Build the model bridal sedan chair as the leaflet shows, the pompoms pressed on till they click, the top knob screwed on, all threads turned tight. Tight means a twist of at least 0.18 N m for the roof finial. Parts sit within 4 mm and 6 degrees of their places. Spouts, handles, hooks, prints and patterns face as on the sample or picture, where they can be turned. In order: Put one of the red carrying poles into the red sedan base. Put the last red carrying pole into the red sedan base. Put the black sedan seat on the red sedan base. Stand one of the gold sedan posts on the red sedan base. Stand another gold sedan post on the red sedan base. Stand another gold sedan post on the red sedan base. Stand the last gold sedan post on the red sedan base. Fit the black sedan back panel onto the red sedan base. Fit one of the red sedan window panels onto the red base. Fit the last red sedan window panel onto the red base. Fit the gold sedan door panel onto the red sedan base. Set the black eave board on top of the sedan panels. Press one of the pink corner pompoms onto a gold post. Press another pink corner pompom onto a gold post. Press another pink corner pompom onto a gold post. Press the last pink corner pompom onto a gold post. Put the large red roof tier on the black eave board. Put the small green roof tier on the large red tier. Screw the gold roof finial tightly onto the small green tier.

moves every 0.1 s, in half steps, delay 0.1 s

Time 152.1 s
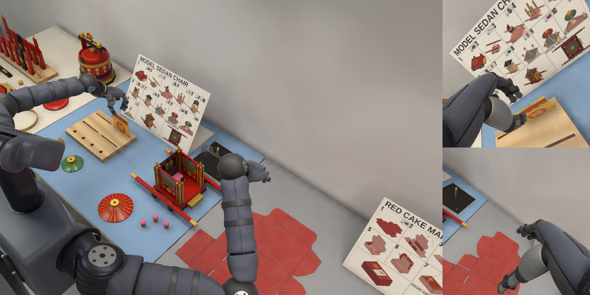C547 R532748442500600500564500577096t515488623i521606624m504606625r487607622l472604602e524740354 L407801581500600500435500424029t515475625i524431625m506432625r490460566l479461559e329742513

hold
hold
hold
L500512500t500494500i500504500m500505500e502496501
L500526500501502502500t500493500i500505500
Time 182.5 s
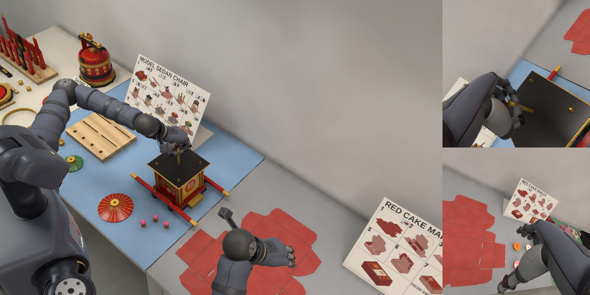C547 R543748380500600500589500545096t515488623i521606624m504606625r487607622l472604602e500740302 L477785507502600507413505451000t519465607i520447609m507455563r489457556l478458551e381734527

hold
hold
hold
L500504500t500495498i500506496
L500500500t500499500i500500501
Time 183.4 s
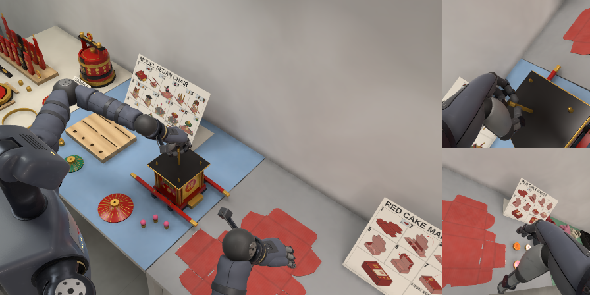C547 R543748380500600500589500545096t515488623i521606624m504606625r487607622l472604602e500740302 L477785507502600507413505451004t519468607i519444608m507455563r489457556l478458551e381734527

Lt499506500i499490500m500501507r500500504l501503503
Lt499501499m500502507r500501504l500501504
L499496498r501503504l501501503
L499480498i499500499m499501505r501502504l501501505
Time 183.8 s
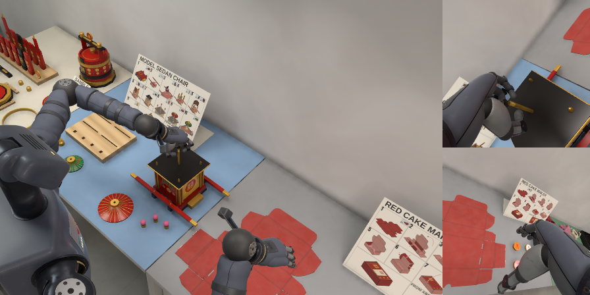C547 R543748380500600500589500545096t515488623i521606624m504606625r487607622l472604602e500740302 L477785508502600507413505451012t518472607i518434608m507457570r490459561l478460555e381734527

L500462500m499500504r500501505
L500454500m500499504l500500504
L500458500m500499501
L500474500r500500501
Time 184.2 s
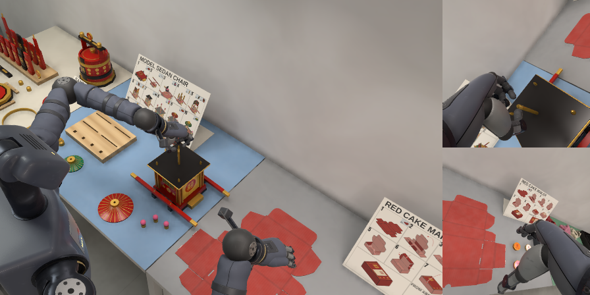C547 R543748380500600500589500545096t515488623i521606624m504606625r487607622l472604602e500740302 L477776507502600507413505451011t518472606i518435607m506457574r490460565l478461559e381732527

hold
hold
hold
R500496500 L500496500e502494499
R500488500e500490500 L500488500e500484500
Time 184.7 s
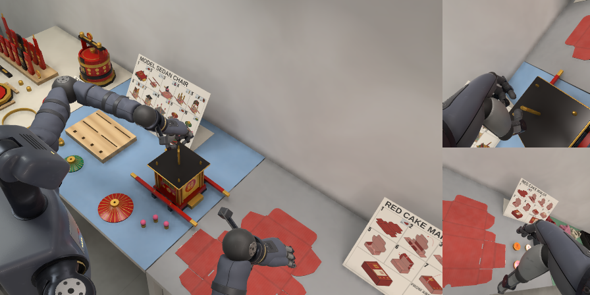C547 R543748380500600500589500545096t515488623i521606624m504606625r487607622l472604602e500739302 L477776508502600507413505451011t518472606i518435607m506457574r490460566l478461560e381731527

R500478500e500478500 L500478500e498474501
R498468501e499466498 L499468498e498464501
R498456499e500460500 L498458499e500460500
R499448498e501454504 L500448500e500458500
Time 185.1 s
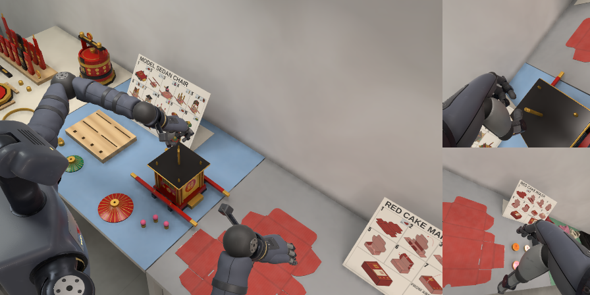C547 R543742380500600500589500545096t515488623i521606624m504606625r487607622l472604602e500733303 L477770507502600506413505451011t518472606i518435607m506457574r490460566l478461560e381724527

R500448500e501452504 L500446500e500454500
R500450500e501454502 L500452500e500452500
R500456500e500456500 L500456500e498454501
R500460500e500458500 L500458500e498458501
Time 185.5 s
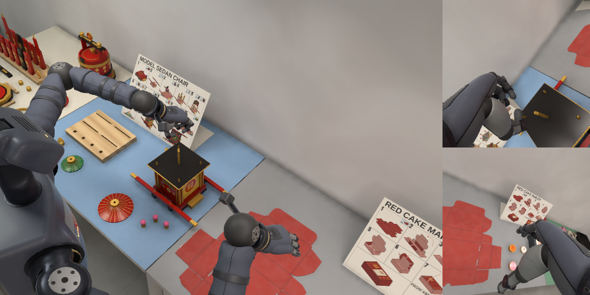C547 R543730380500600500589500545096t515488623i521606624m504606625r487607622l472604602e500722303 L477758507502600507413505451011t518472606i518435607m506457574r490460566l478461560e381714527

R500462500e499460498 L500462500e498462501
R500464500e500464500 L500464500e498464501
R500462500e500464500 L500462500e498464501
R500462500e500462500 L500464500e498462501
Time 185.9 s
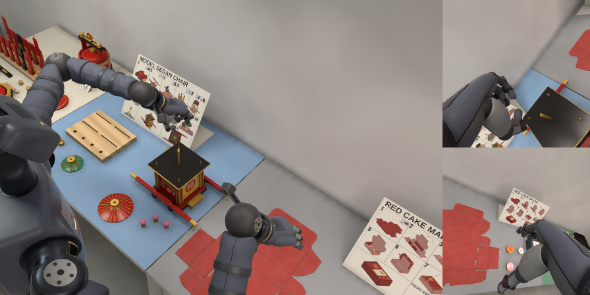C547 R543722380500600500589500545096t515488623i521606624m504606625r487607622l472604602e500714303 L477750507502600507413505451011t518472606i518435607m506457574r490460566l478461560e381705527

R500462500e500462500 L500464500e498462501
R498462501e500464500 L500462500e498462501
R498464501e500464500 L500462500e498462501
R500466500e499466498 L500466500e498466501
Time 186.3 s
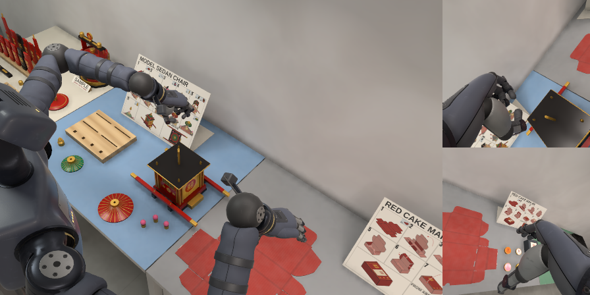C547 R542713380500600500589500545096t515488623i521606624m504606625r487607622l472604602e500706303 L477741507502600507413505451011t518472606i518435607m506457574r490460566l478461560e381697527

R500468500e499468498 L500468500e498470501
R500470500e500470500 L499470498e498470501
R500470500e500470500 L499470498e498470501
R500472500e498470501 L500472500e500470500
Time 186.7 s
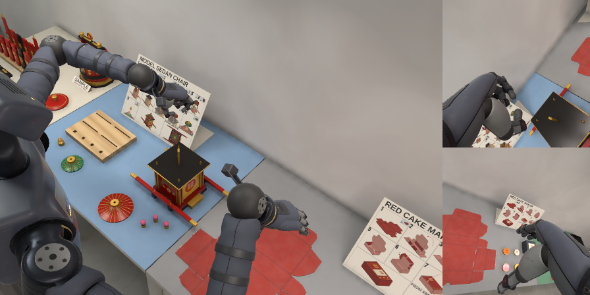C547 R543707380500600500589500545096t515488623i521606624m504606625r487607622l472604602e500699303 L477734507502600507413505451011t518472606i518435607m506457574r490460566l478461560e381690527

R500480500e496472495 L500480500e498472501
Le498482501
R499500498
hold
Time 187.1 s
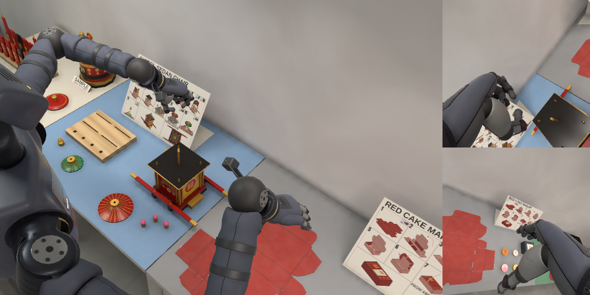C547 R542703380500600500589500545096t515488623i521606624m504606625r487607622l472604602e500695302 L477731507502600507413505451011t518472606i518435607m506457574r490460566l478461560e381686527

hold
hold
Li500500501
Lt500503504i499496506
Lt500513514i497484515
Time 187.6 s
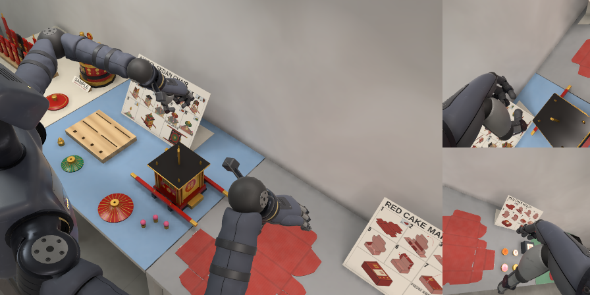C547 R543703380500600500589500545096t515488623i521606624m504606625r487607622l472604602e500695302 L477731507502600507413505451012t518472607i517434608m506457574r490460566l478461560e381686527

Lt500527517i497470515
Lt499532511i499467507
Lt499526503i501480501
Lt498513499i501491499
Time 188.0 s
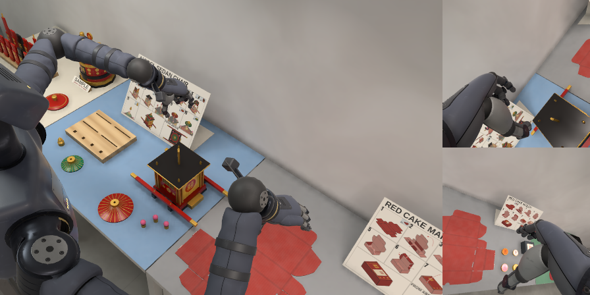C547 R543703380500600500589500545096t515488623i521606624m504606625r487607622l472604602e500695302 L477731507502600507413505451061t517503624i514399624m506457574r490460566l478461560e381686527

Lt498505499
hold
L498502499t499492501i500504501
L492520486500494500500t500489501i500512501
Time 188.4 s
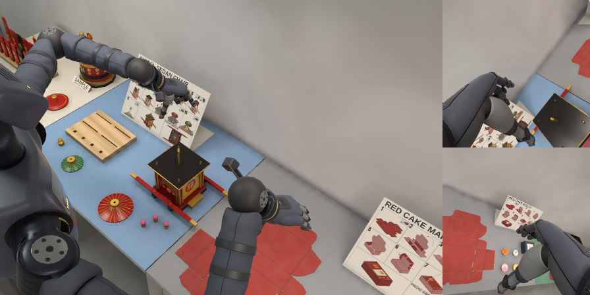C547 R543703380500600500589500545096t515488623i521606624m504606625r487607622l472604602e500695302 L477731507502600507413505451069t515510623i515397625m506457574r490460566l478461560e381686527

L484542471498486501500t500486501i500512501
L477562456498482501500i500510499
L471576448498478501500i500510499
L468582445498476501500i500512500
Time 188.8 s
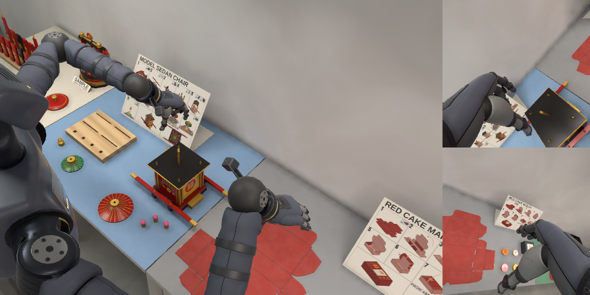C547 R543703380500600500589500545096t515488623i521606624m504606625r487607622l472604602e500695302 L472744499501600505420504440046t515495626i515413625m506457574r490460566l478461560e384691527

L470584444498474501500t500498498i500506500
L470584444498474501500t500492499i500506500e545544489
L470586444498476501500t500489500e546548485
L471588448498476501500t500499500e544558479
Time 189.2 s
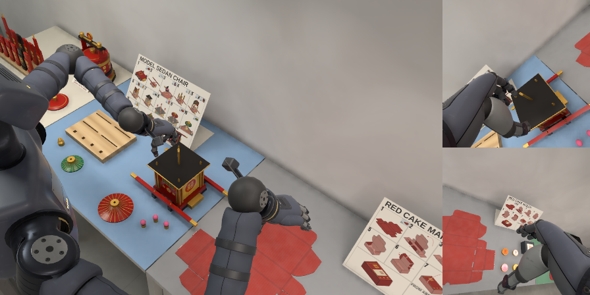C547 R543703380500600500589500545096t515488623i521606624m504606625r487607622l472604602e500695302 L466763486500600504433503426034t515489624i515422625m506457574r490460566l478461560e394702524

L474592451498478501500t500495500i500509499m500500499r500500499l501500499e539566475
L475594457498480501500t500497500i500501500m500499500r500500501l501500500e534564472
L479594462498480499500t500496500m500500501r500500501e527564470
L480598466498480499500t500498500m500500501e520564467
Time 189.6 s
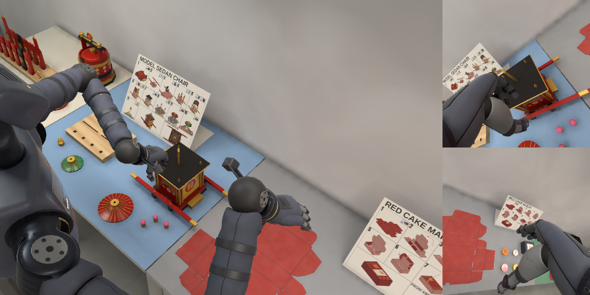C547 R543703380500600500589500545096t515488623i521606624m504606625r487607622l472604602e500695302 L460783477500600502446502416029t515485624i515425625m506456574r490460566l479461560e401716518

L484600471498482501500e515564465
L487602477498484501500i500499500e511558466
L488602480498486501500e508556462
L492600486498488499500e506552463
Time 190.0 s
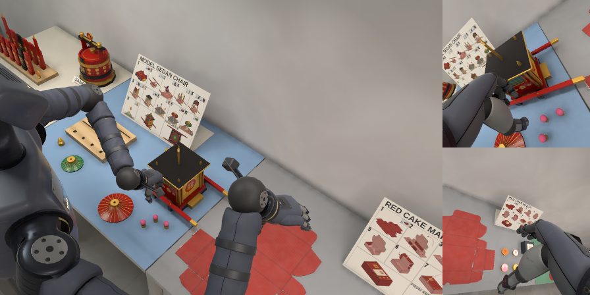C547 R543703380500600500589500545096t515488623i521606624m504606625r487607622l472604602e500695302 L457806471499600501457501410029t515484624i515423625m506457574r490460567l479461560e404729510

L493596491499490498500e504546463
L495580495500492500500e503536468
L497556497e502526477
L500528500500498500500e501514489
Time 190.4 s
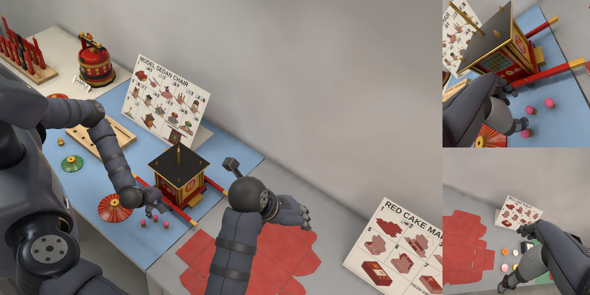C547 R543703380500600500589500545096t515488623i521606624m504606625r487607622l472604602e500695302 L456824470500600501462500407029t515484624i515423625m506457574r490460567l479461560e405738503

L500508500
hold
hold
L501512502498500499500t500496500i500504500
L501526502t500495500
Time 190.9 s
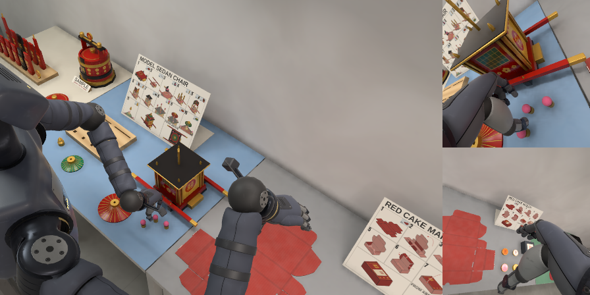C547 R543703380500600500589500545096t515488623i521606624m504606625r487607622l472604602e500695302 L456825469500600500463500407029t515484624i515423625m506457574r490460567l479461560e405739502

L498534501t500495500i500504500
L500536500t500496500i500504500
L500528500t500496500i500504500
L500518500t500496500i500504500
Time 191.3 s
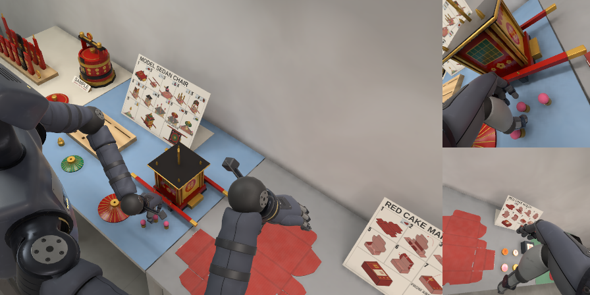C547 R543703380500600500589500545096t515488623i521606624m504606625r487607622l472604602e500695302 L456833470500600500463500407020t515478625i515429625m506457574r490460567l479461560e405742499

L498510501t500495500i500504500
Lt500495500i500504500
Lt500495500i500504500
Lt500495500i500504500
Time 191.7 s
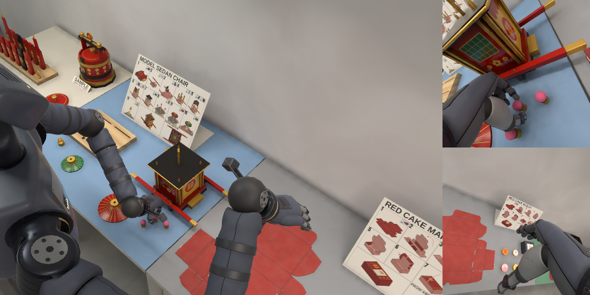C547 R543703380500600500589500545096t515488623i521606624m504606625r487607622l472604602e500695302 L456834470500600500463500407012t515472625i516433625m506457574r490460567l479461560e405742499

Lt500496500i500504500
Lt500495500i500504500
Lt500495500i500505500
Lt500497499i500503499r500500499
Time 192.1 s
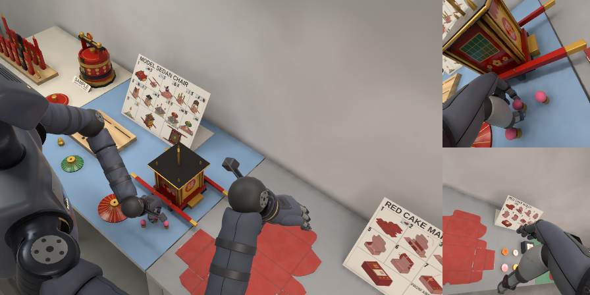C547 R543703380500600500589500545096t515488623i521606624m504606625r487607622l472604602e500695302 L456834470500600500463500407006t515467625i516437626m506457574r490460567l479461560e405742499

Lt500490496i501510496m500500498r500500498l500500498
Lt501483493i502517493m500500497r500500497l500500497
Lt502481493i503518493m500500497r500500497
Lm500500497r500500497l501500497
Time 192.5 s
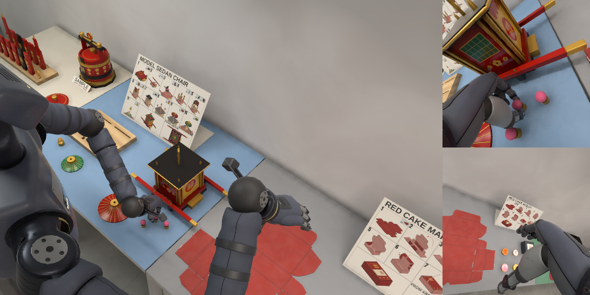C547 R543703380500600500589500545096t515488623i521606624m504606625r487607622l472604602e500695302 L456834470500600500463500407003t515465624i515439625m506456572r490460564l479461557e405742499

Lm500500497r500500497
Lm500500497r500500497l501499498
Lm500500497r500500497l500500498
L500496500
